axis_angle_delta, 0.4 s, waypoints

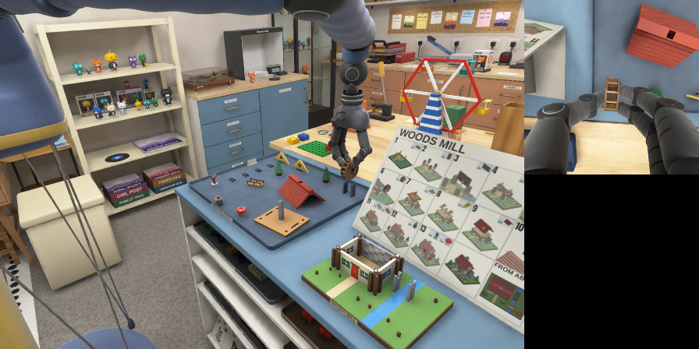R 799 -564 132, 1 -1 -100, 16 99 -1, 16, tips 0 -20 176, 15 19 178, -15 18 178. Camera -46 -1036 544, 63 64 -43, 69 -72 -7

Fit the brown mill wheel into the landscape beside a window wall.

position: -8.5 -2.9 3.2; rotation: 0.26 0.97 0.02 0.4; gripper: 0.1; thumb: 0.0 1.3 -0.5; index: 0.0 -0.9 -0.3; middle: 0.0 -1.1 -0.4
